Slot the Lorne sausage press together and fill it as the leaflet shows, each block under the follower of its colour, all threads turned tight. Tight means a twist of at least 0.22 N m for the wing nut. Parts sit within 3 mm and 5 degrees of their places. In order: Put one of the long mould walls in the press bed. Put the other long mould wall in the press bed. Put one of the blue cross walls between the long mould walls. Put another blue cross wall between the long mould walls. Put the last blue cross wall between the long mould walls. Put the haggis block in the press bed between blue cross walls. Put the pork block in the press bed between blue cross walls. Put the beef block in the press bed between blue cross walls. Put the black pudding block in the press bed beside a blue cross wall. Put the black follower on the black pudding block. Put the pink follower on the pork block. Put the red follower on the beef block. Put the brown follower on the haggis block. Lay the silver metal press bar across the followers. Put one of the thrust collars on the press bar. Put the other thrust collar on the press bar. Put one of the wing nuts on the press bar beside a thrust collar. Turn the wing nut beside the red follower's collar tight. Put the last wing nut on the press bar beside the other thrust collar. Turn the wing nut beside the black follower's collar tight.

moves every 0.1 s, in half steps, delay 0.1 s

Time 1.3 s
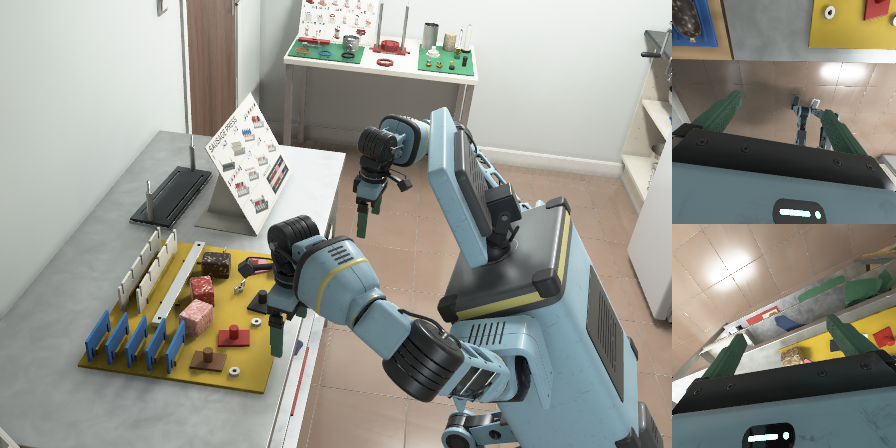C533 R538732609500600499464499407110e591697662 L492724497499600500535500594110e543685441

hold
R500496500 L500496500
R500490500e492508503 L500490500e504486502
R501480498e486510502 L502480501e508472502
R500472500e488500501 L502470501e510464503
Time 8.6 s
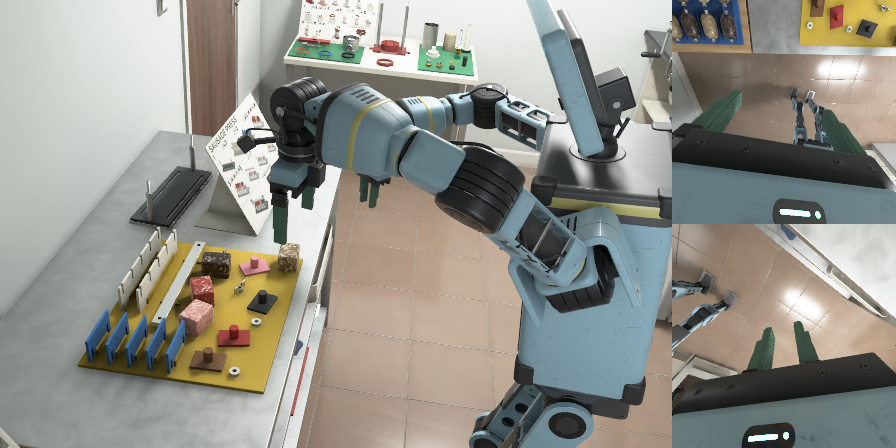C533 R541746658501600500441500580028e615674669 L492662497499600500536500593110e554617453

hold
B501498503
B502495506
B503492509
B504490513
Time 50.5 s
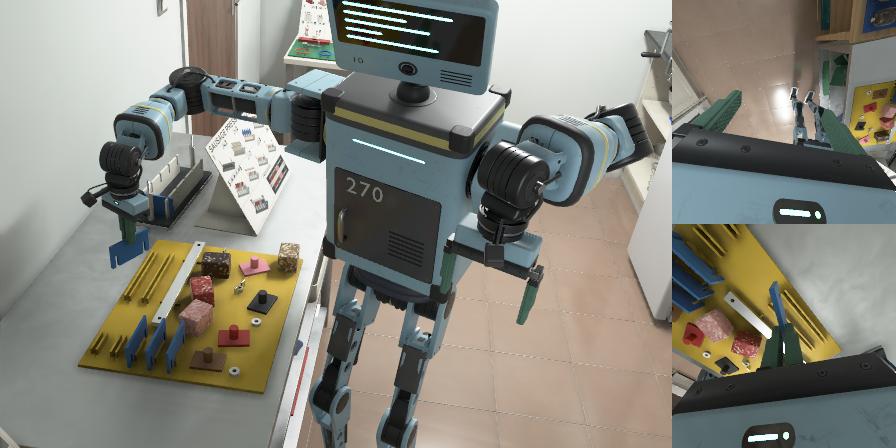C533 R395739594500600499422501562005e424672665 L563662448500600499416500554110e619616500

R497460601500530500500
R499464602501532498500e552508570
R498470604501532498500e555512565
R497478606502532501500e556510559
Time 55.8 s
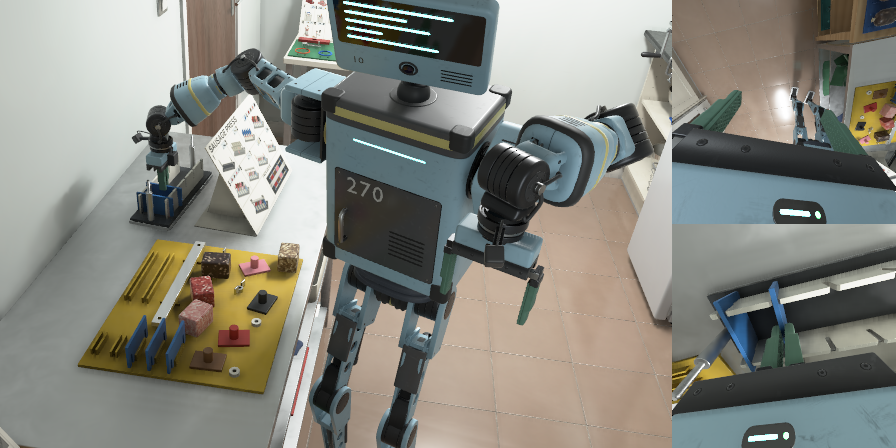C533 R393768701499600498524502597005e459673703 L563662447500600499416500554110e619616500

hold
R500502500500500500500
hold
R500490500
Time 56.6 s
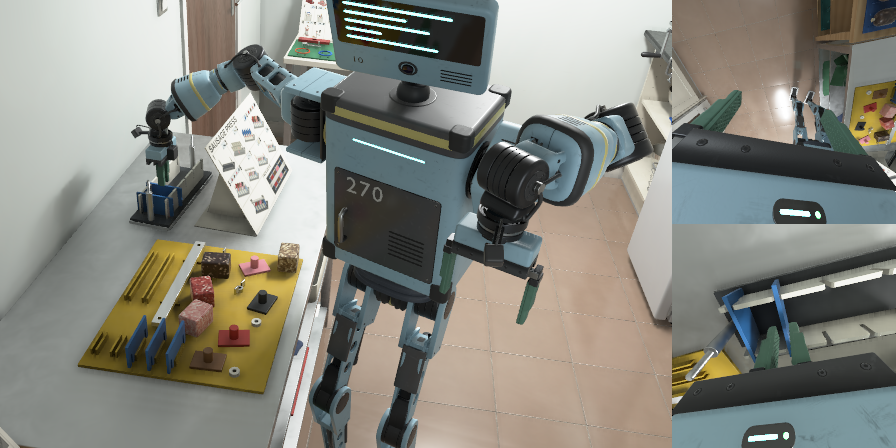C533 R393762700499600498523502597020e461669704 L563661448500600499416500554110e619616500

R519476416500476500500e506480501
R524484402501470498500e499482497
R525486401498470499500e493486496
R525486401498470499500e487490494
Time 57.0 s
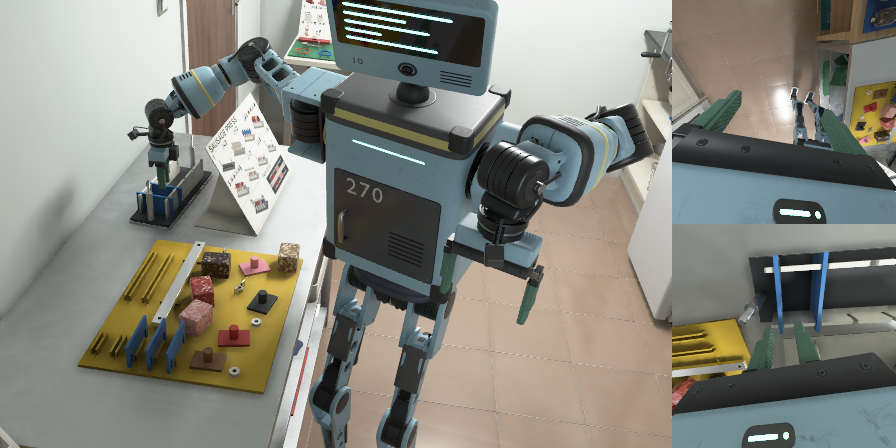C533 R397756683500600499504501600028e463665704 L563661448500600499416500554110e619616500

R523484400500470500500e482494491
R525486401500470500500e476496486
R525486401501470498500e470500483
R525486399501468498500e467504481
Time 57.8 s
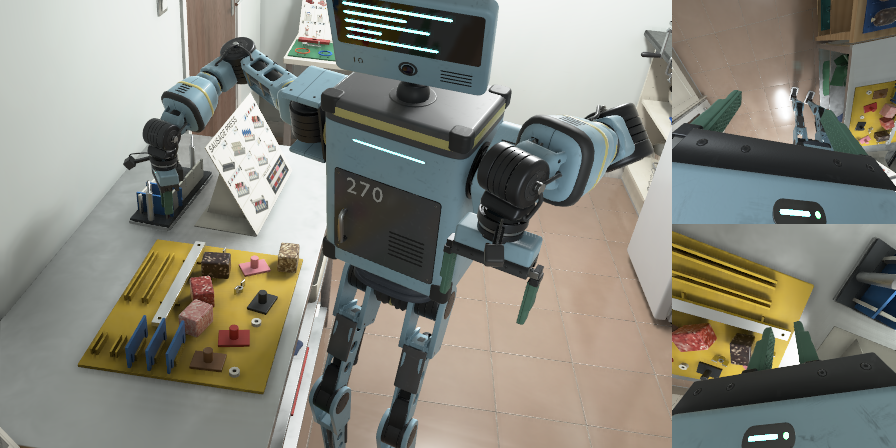C533 R409749639501600499459501591028e450664697 L563662448500600499416500554110e619616500

R513500397500470500500
R507506396500468500500
R499512397498468499500
R497516398500470500500
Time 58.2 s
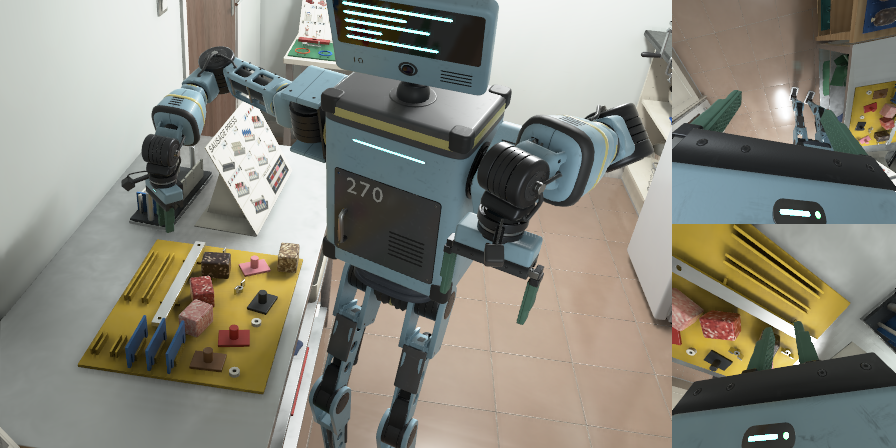C533 R412748616500600500438500579028e437668684 L563662448500600499416501554110e619616500

R495518397500470500500
R495518397500470500500
R494518399500470500500
R494520399500470500500e464522406
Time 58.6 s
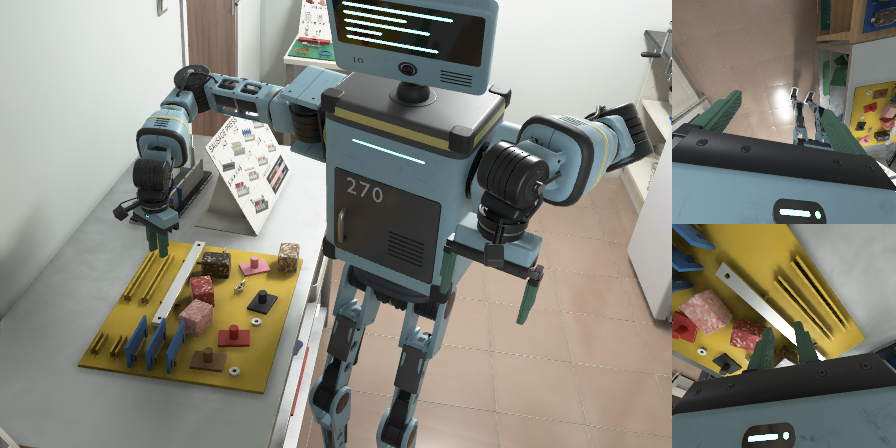C533 R411752593501600500421500562028e424675666 L563662448500600499416501554110e619616500

R494520399499470502500
R492518398499470502500
R492518398500470500500
R492518398498470499500
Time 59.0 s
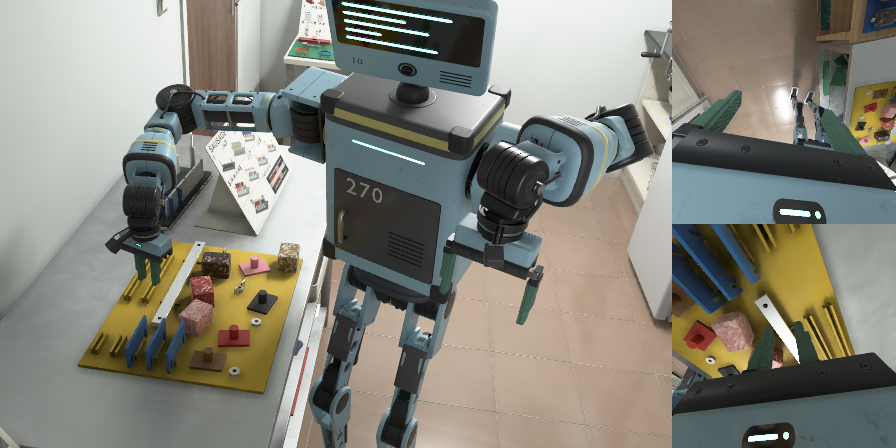C533 R409756571500600500409500542028e417680644 L563662448500600499416501554110e619616500

R494518399497470501500
R496518409499472502500
R497514429499480502500
R497508456500488500500
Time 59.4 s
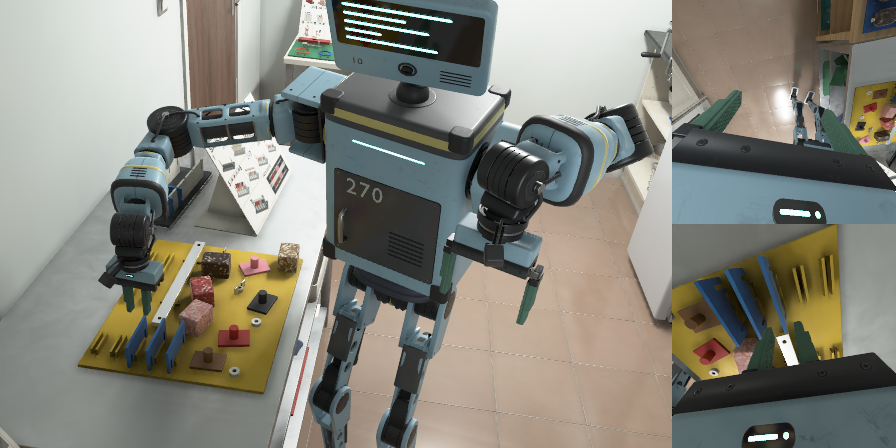C533 R408760549500600500402500520028e417685623 L563662448500600499416501554110e619616500

R498504481500494500500
hold
hold
hold
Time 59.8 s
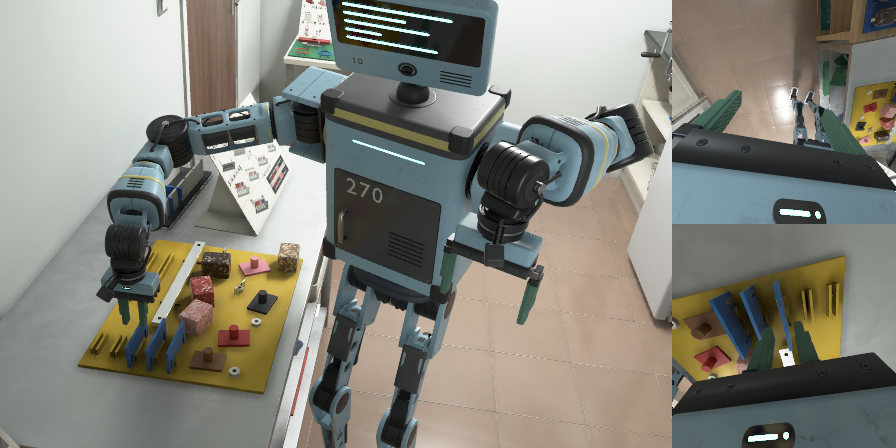C533 R408761543500600500401500515028e418686616 L563661448500600499416500554110e619616500

R499518502
R499536502498500499500
R500542500
R500534500
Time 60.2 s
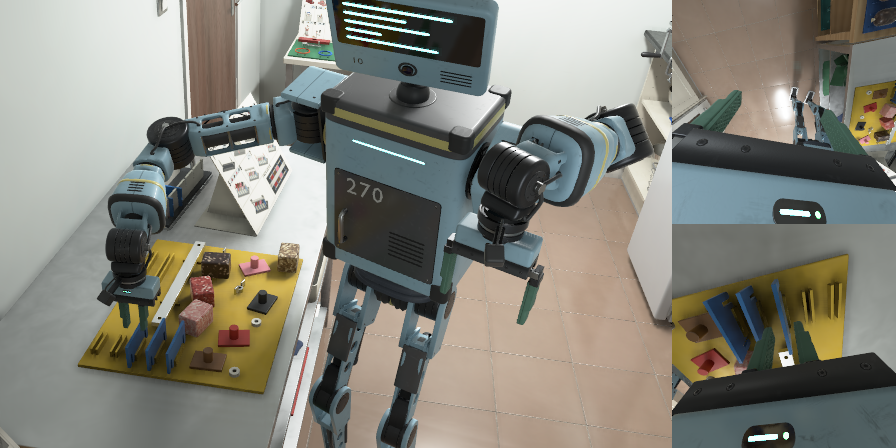C533 R408765543500600500401501515028e418688616 L563662448500600499416500554110e619616500

R500520500
hold
hold
R500500500499500502472
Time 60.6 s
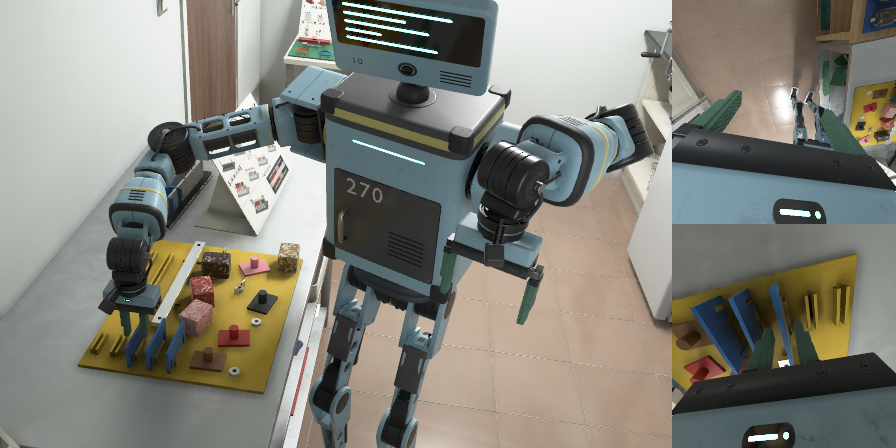C533 R407770543501600499401501515028e419690615 L563661448500600499416500554110e619616500

hold
hold
hold
hold
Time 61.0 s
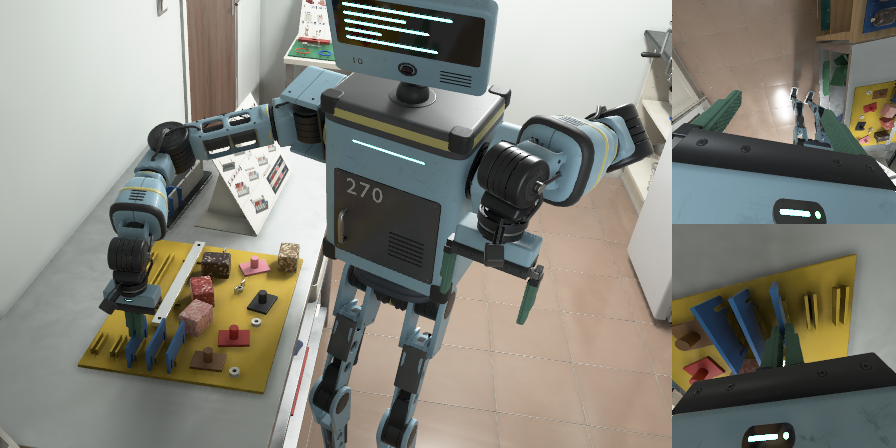C533 R407770543500600499401500515005e419690616 L563662448500600499416500554110e619616500

hold
R500496500
R500474500
R500452504500502500500
R498444521501506498500e492468530
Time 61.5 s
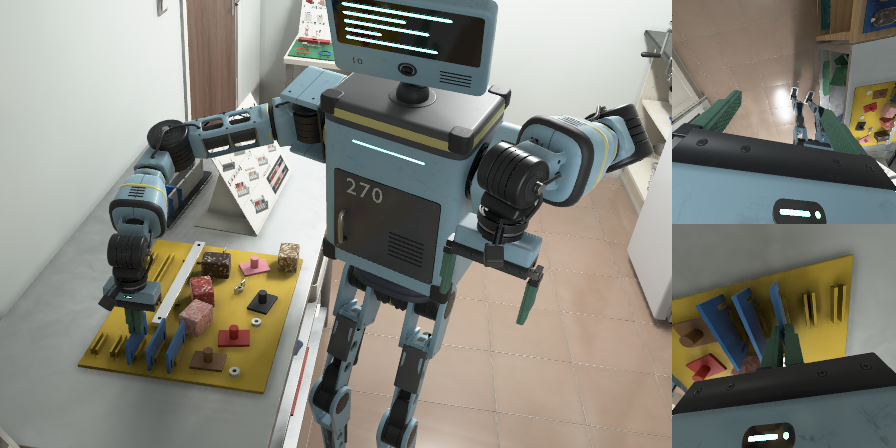C533 R407766543500600499401500515005e418689616 L563662447500600499416500554110e619616500

R498448546501512498500
R495454569500520500500
R493464590500524500500
R492462597500526500500
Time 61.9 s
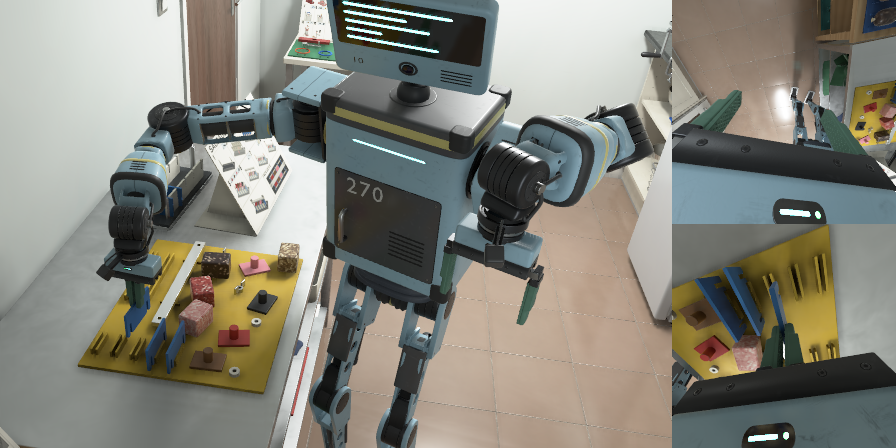C533 R407755555500600499403500526005e416682627 L563662447500600499416500554110e619616500

R494462598501528498500
R494464598501528498500
R494464598500526500500
R494462598500526500500
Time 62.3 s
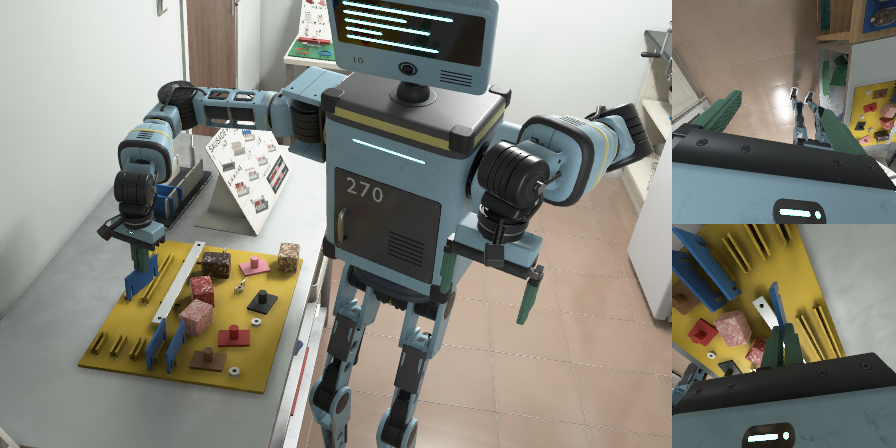C533 R405747577500600499411500546005e418677649 L563662448500600499416500554110e619616500

R494464598503528499500
R494464598503528499500
R492464597500526500500
R492464597500526500500
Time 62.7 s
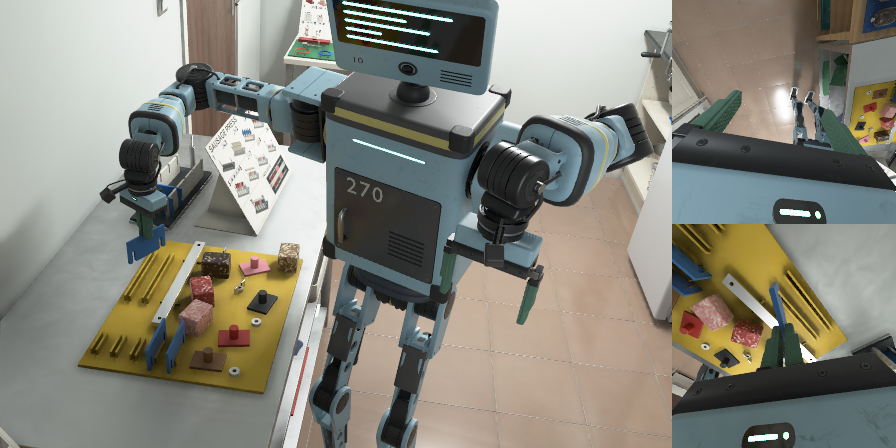C533 R404739598499600499422500563005e426672669 L563662448500600499416500554110e619616500

R494462598501526498500e556490577
R493464599501528498500
R493470599502528501500
R493474599502528501500
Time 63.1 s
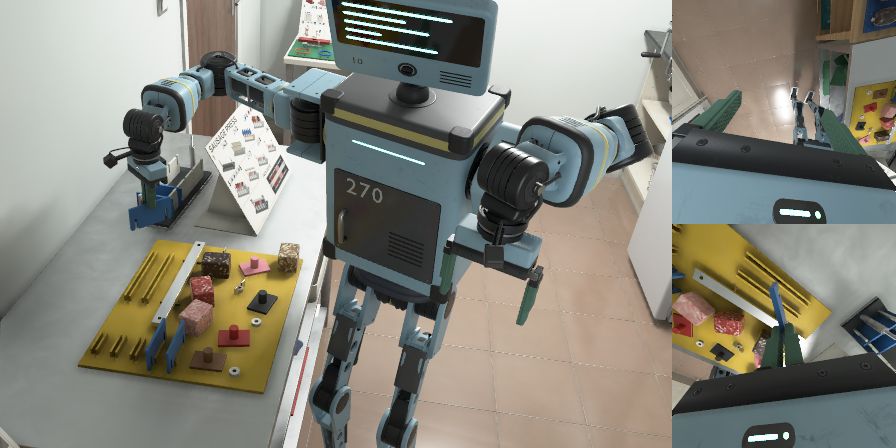C533 R402731620500600499437501578005e438669686 L563662448500600499416500554110e619617500

R494480602501528498500e563494553
R493488604500528500500e563498549
R493494604502528501500e562494542
R495498605502528501500e558494535
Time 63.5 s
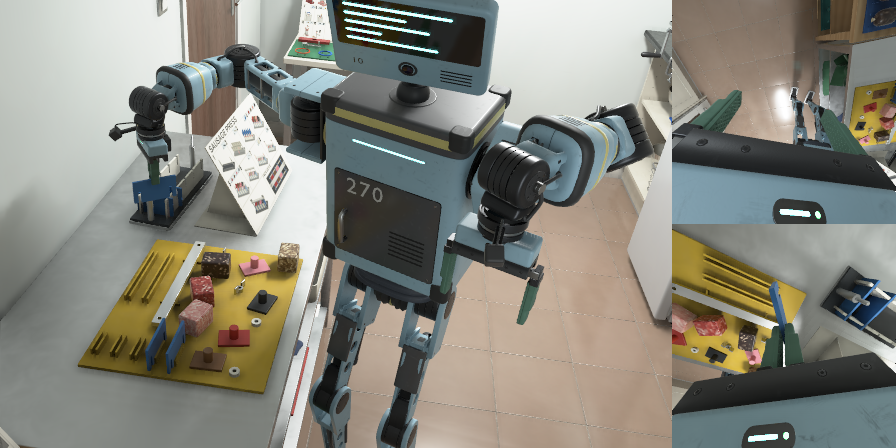C533 R401728643499600499456500590005e452667698 L563661448500600499416500554110e619616500

R495500605501528498500e555496529
R493498604500528500500e550496525
R493500604502528501500e544496519
R493500604502530501500e539498517
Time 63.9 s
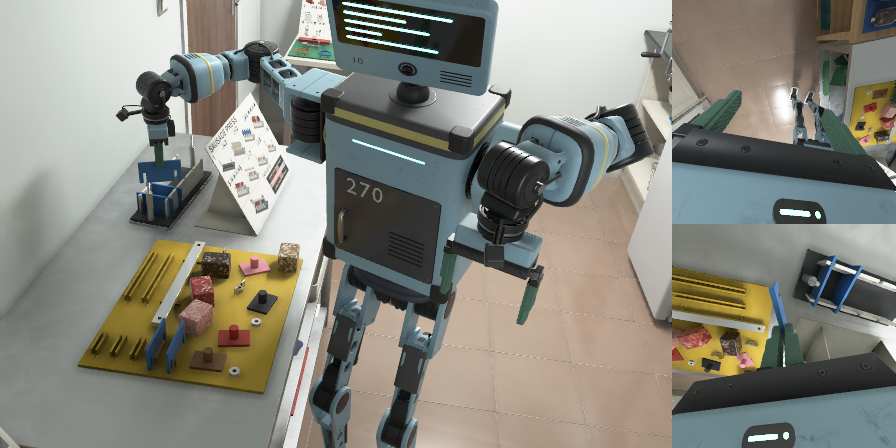C533 R400728666500600500476500597005e465666705 L563662448500600499416500554110e619616500

R493502604500528500500e531500513
R494508602500528500500e526502511
R494518602502528501500e519506507
R494534598502526501500e512512504
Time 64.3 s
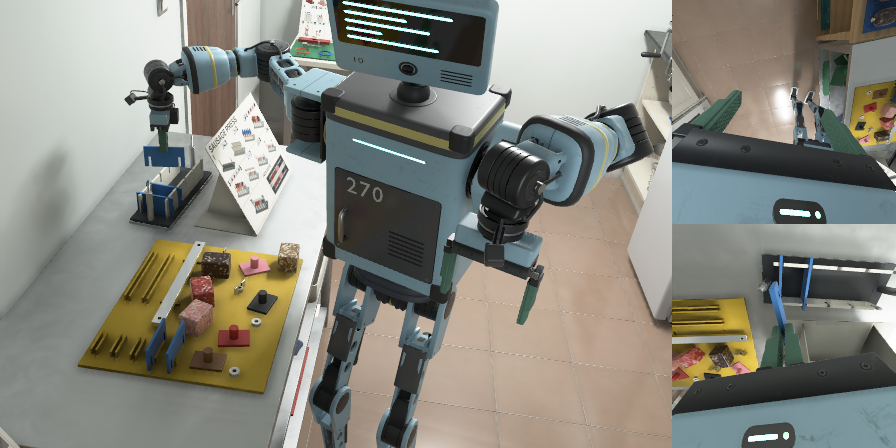C533 R398729689500600499498501600005e472666708 L563662448500600499416500554110e619616500

R495548591503524499500e504518502
R495560582502522501500
R496564572500520500500
R497554556500516500500
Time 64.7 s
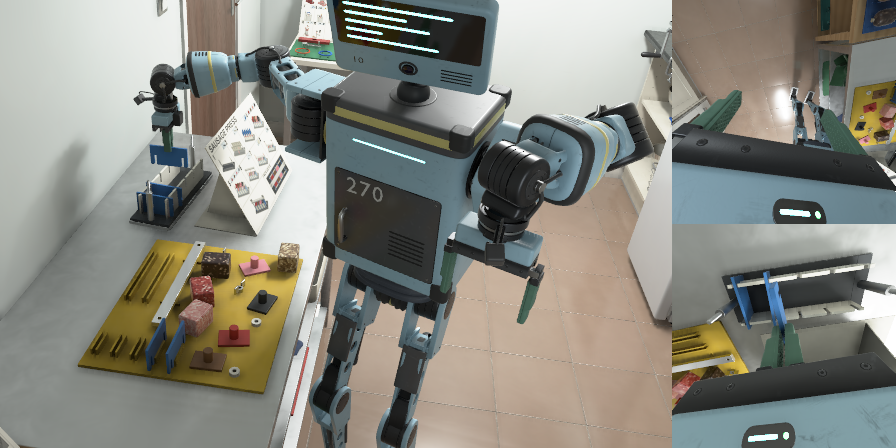C533 R397741709500600500516500599005e473670709 L563661448500600499416500554110e619616500

R497538538502512501500
R499518520
hold
R500500500
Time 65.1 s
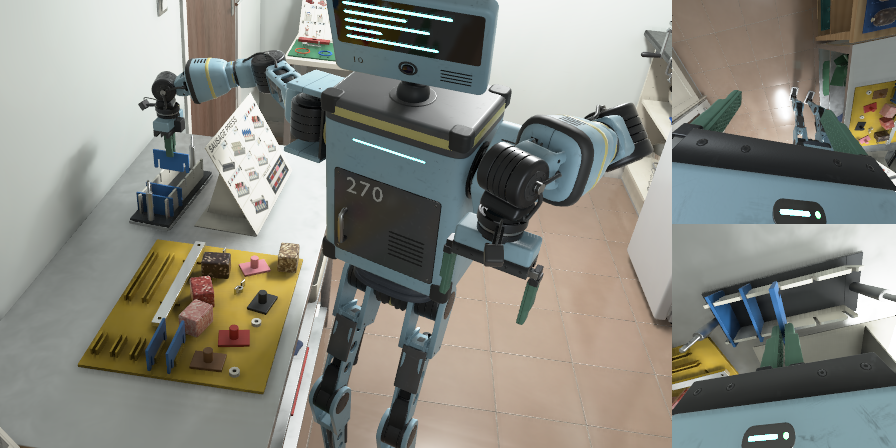C533 R396748716500600500524500597005e471674708 L563662448500600499416500554110e619616500

hold
hold
Re496488498
Re491470496
Re487462494
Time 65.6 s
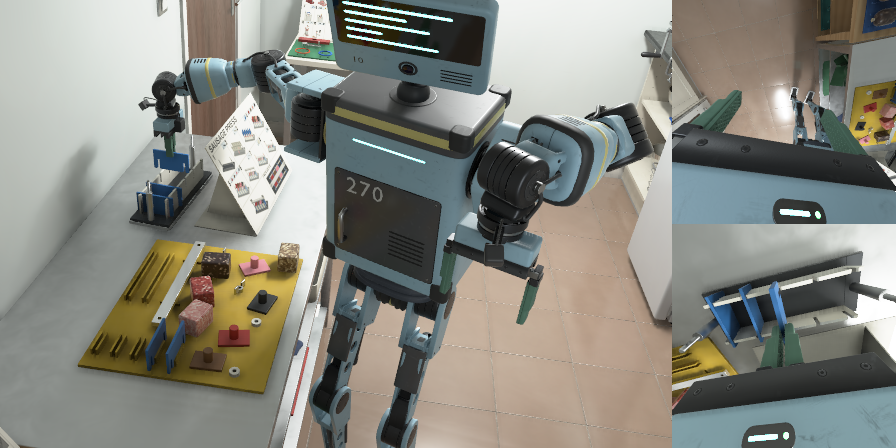C533 R396748716500600500524500597005e471673708 L563661448500600499416500554110e619616500

R500498500e487462494
Re486462493
Re485464490
hold
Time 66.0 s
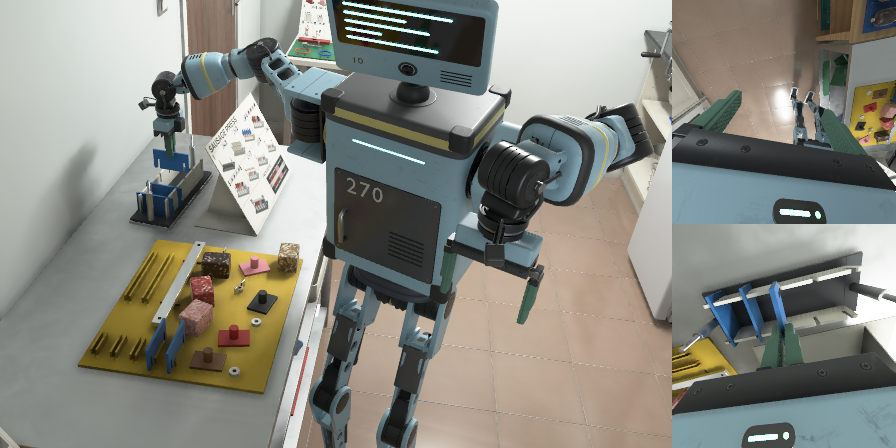C533 R396748716500600500524500597005e468665706 L563661448500600499416500554110e619616500

hold
hold
hold
hold
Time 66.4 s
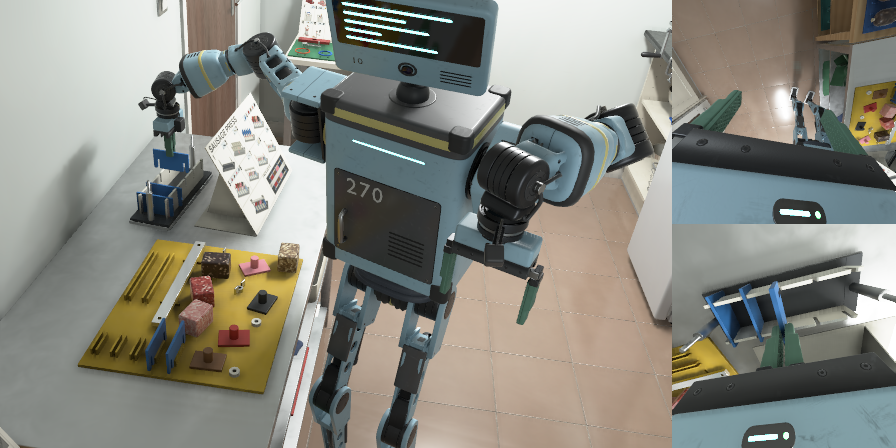C533 R396748716500600500524500597005e467662706 L563661448500600499416500554110e619616500

R500502500
R500510500497500501500
R498520499
R498522499497500501500
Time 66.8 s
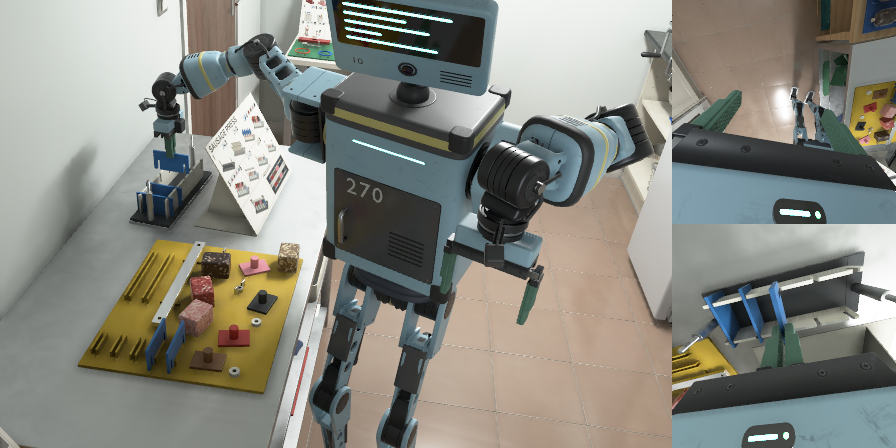C533 R396749716500600499524501597005e467663706 L563662447500600499416500554110e619616500

R500518500
R501518503
R500522500
R500534500
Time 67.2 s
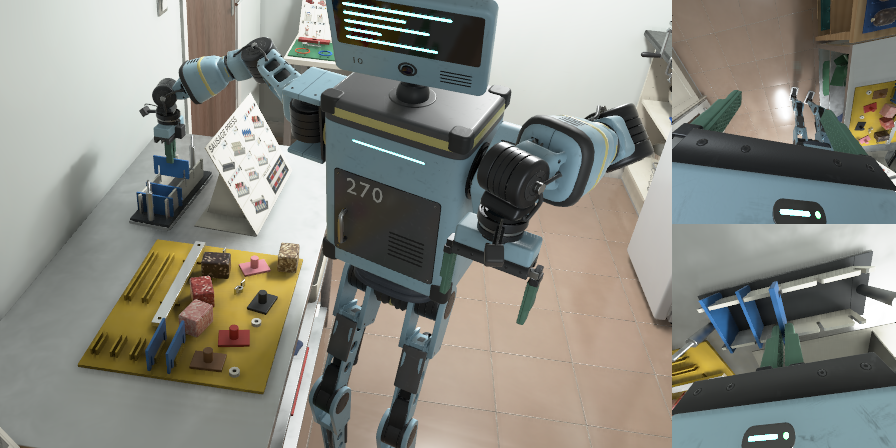C533 R396754716499600498524502597005e465665705 L563662448500600499416500554110e619616500

R500544500
R500550500
R502548501
R500538500
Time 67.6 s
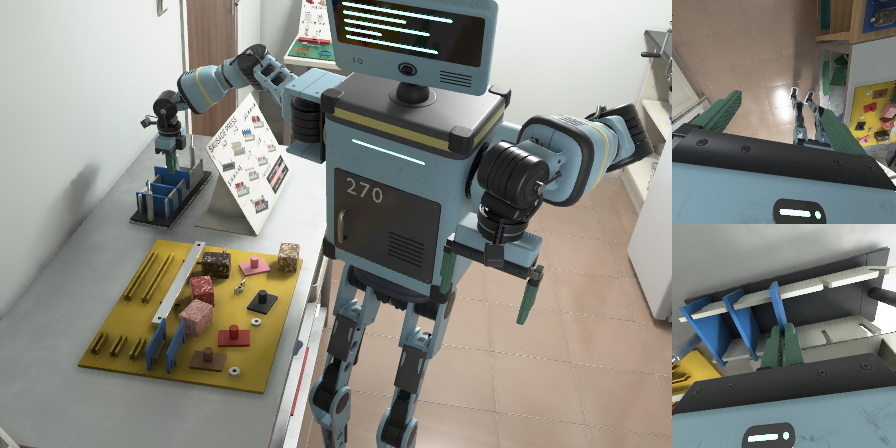C533 R396764716499600498524502597005e463670704 L563662448500600499416500554110e619616500

R500526500
R500514500
hold
hold
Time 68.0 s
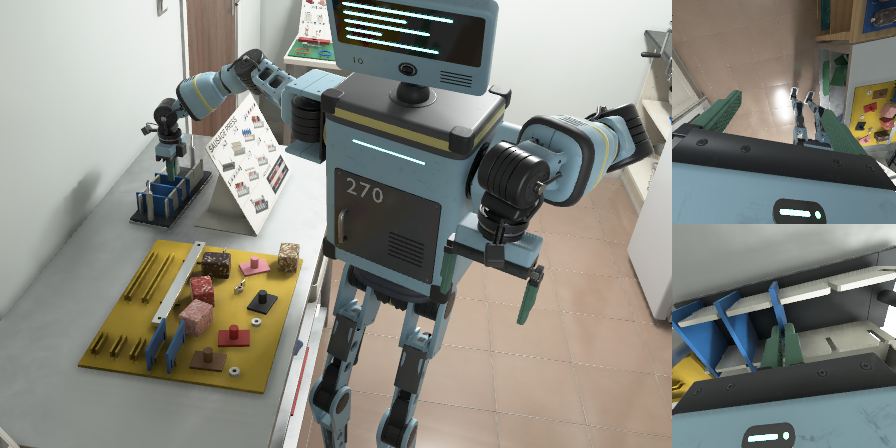C533 R396768716499600498524502597005e461673704 L563662447500600499416500554110e619616500

hold
R500502500500500500511
hold
hold
R500500500
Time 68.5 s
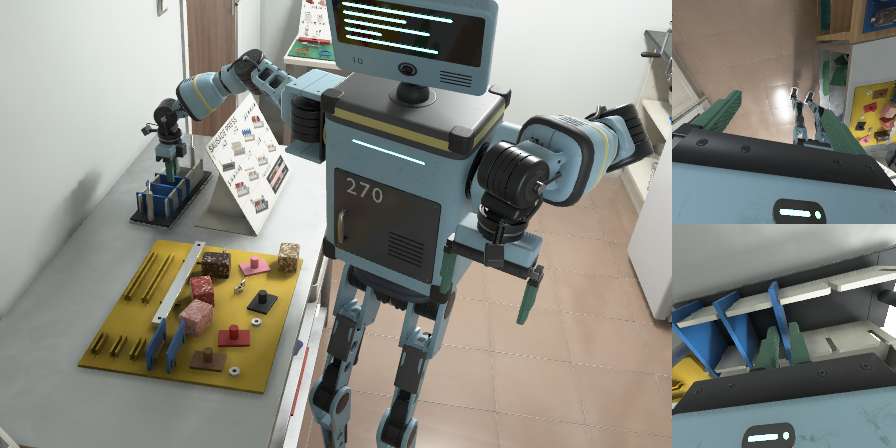C533 R396769716499600498524502597016e461673703 L563662448500600499416500554110e619616500

R500486500
R501460498
R503450484500496500512
R507460454500488500500e516468508
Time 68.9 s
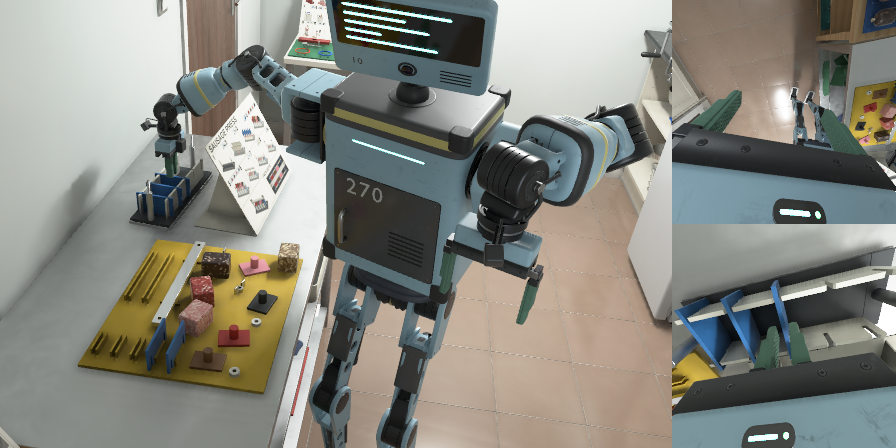C533 R396763715499600499523502597016e462671704 L563662448500600499416500554110e619616500

R508478426500480500500e512474504
R511492410501474498500e503476499
R512500399501472498500e494480495
R512502394498472499500e489484495
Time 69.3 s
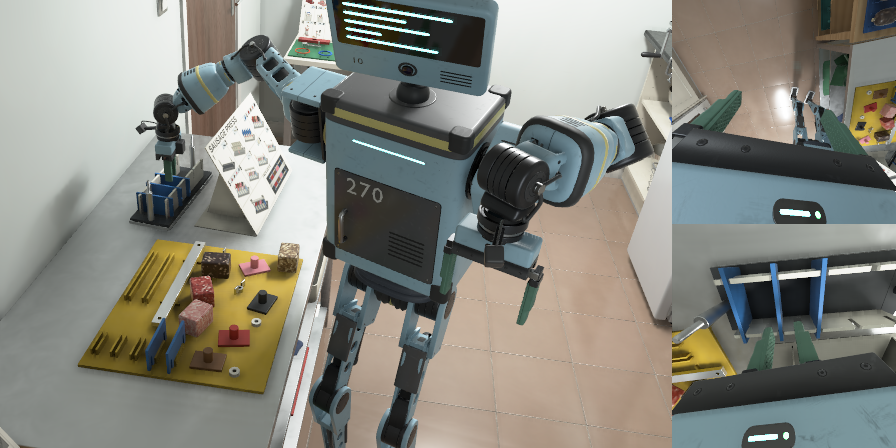C533 R398759698500600499507501600028e464664705 L563662448500600499416500554110e619617500

R512502394498472499500e482488491
R513500397500472500500e479492488
R513500397500472500500e474496485
R512500394498472499500e469502482
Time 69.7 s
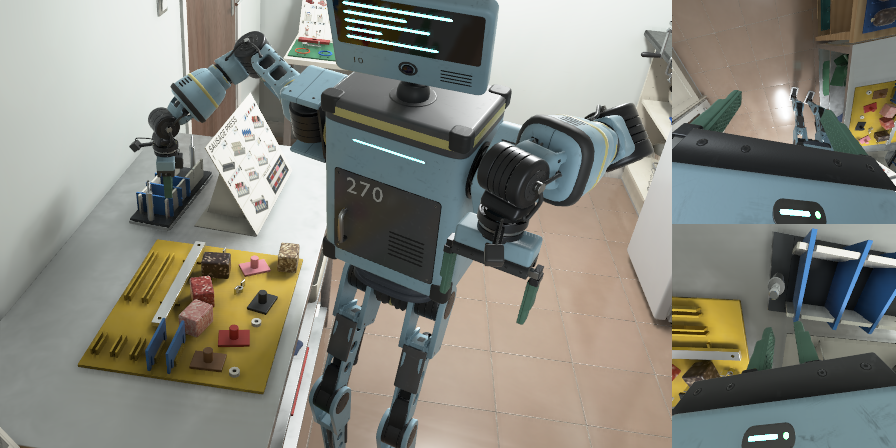C533 R402759675500600500485500599028e461661703 L563662448500600499416500554110e619616500

R511500396498472499500e465506480
R513502397500472500500e459508475
R514500395500472500500e456512472
R512500394500472500500e453516468
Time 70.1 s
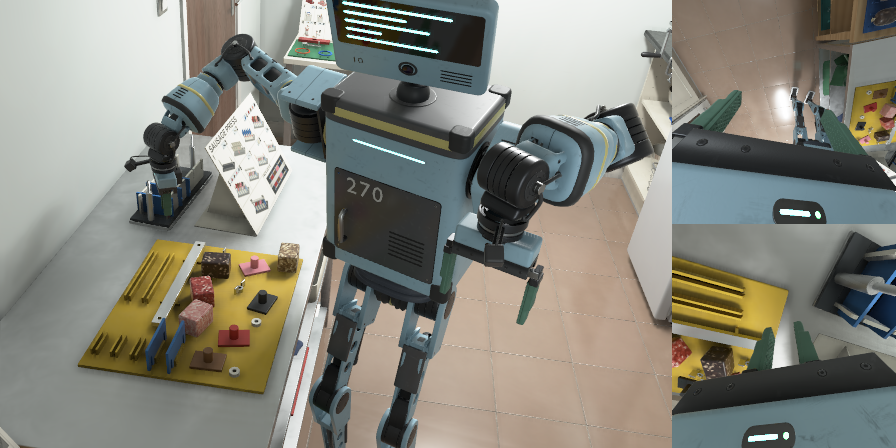C533 R404759652500600499464501593028e453662698 L563661448500600499416500554110e619616500

R511502396500472500500e450520462
R511500396500472500500
R514502395500472500500
R514504395500472500500
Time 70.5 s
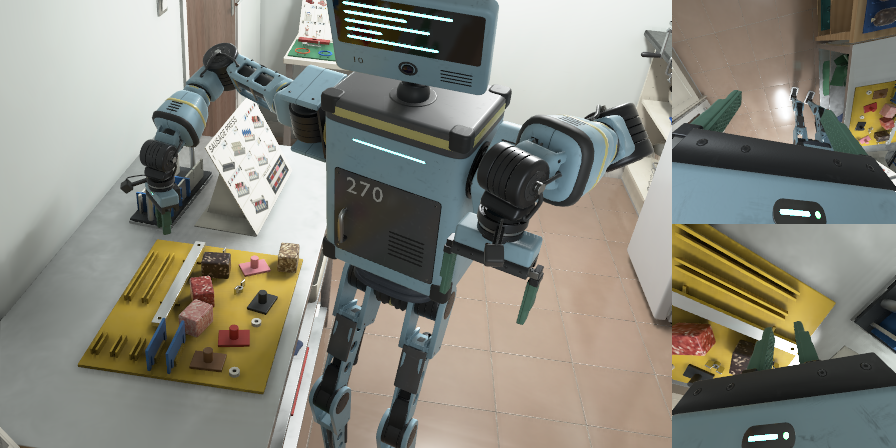C533 R407759629500600500445500583028e442666690 L563661448500600499416501554110e619616500

R514504395498472499500
R513504397498472499500
R511504396500472500500
R514504395500472500500
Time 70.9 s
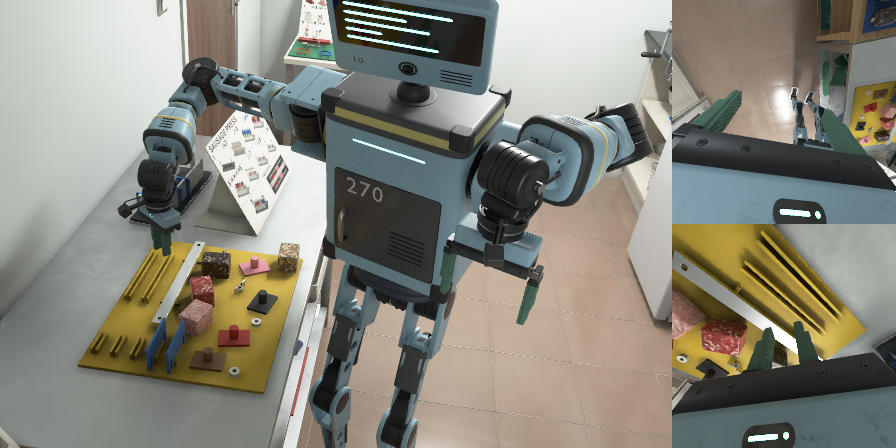C533 R410759606500600499428501569028e430671676 L563662448500600499416501554110e619616500

R514504395500472500500
R513504397500472500500
R514502395500470500500
R514502395500472500500e475518405
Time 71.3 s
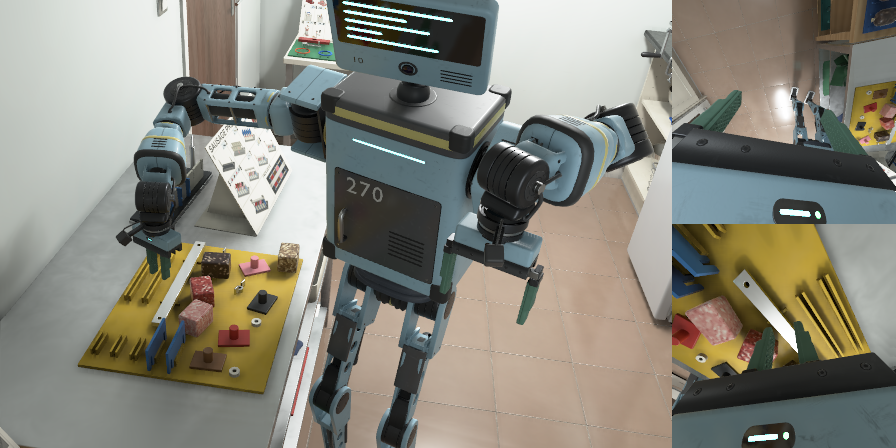C533 R413760583501600500414500552028e421678658 L563662448500600499416501554110e619616500

R512504394500472500500e481514403
R513504397499472502500e488516403
R515504398499472502500
R513502397500472500500
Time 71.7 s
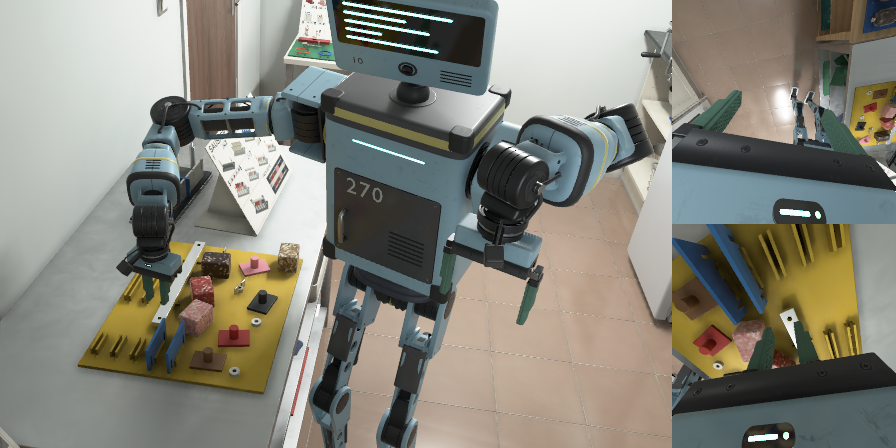C533 R416761560500600500405500532028e417682636 L563662447500600499416501554110e619616500

R511504410500476500500
R510504431498482499500
R505502458498488499500
hold
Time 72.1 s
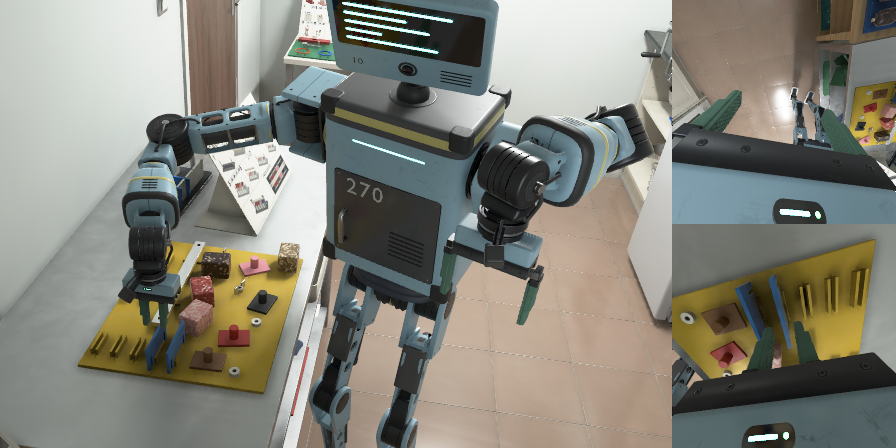C533 R419762542501600500401501516028e418686617 L563662447500600499416500554110e619616500

hold
R499500502499500502500
R500500500
hold
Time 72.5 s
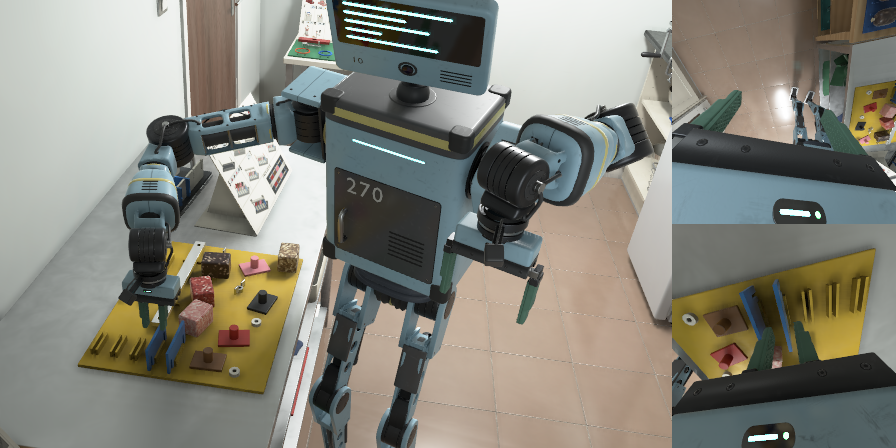C533 R419762541500600500401500514028e418686616 L563661448500600499416500554110e619616500

R500510500
R501528503
R501538503
R500536500
